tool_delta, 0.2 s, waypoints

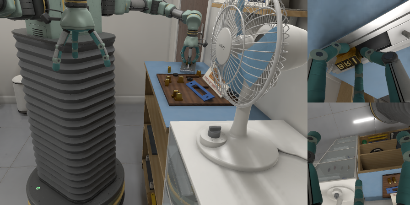R -210 192 706, 0 100 0, 56 0 83, 142, tips 0 -82 147, 71 41 147, -71 41 147. L 230 351 1399, 1 100 3, -16 3 -99, 31, tips 0 12 147, 25 -14 147, -25 -14 147. Base. Camera 391, 2 41 91, 100 -5 0

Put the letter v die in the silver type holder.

R500500500500500500500 L500500494500500500499t500500500i500500500m500500500 B500500500
